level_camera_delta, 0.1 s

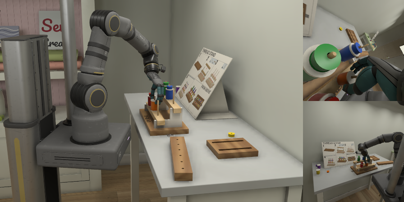R 15 366 1378, -18 98 -9, 42 -1 -91, 41, tips 13 13 104, 21 67 105, 6 66 105. Base. Camera 465, 0 26 97, 100 0 0

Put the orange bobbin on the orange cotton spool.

R500469500500500500501t500500500i500500500m500500500 B500500500
